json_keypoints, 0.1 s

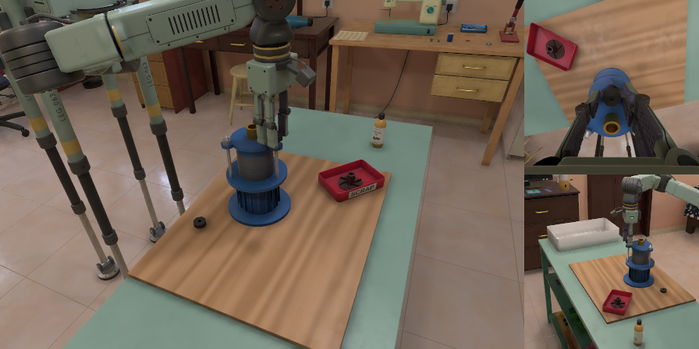R 698 52 231, 0 0 -100, 1 -100 0, 37. Base. Camera 1096 -421 572, -56 59 -58, 76 65 -6
{"arm": {"points": [698.3, 51.7, 351.4, 697.8, 80.2, 231.3, 698.5, 23.0, 231.4]}, "base": [0.0, 0.0, 0.000]}

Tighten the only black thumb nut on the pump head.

{"arm": {"points": [698.3, 51.6, 351.6, 684.1, 76.3, 231.6, 712.4, 26.5, 231.7]}, "base": [0.0, -0.1, 0.000]}
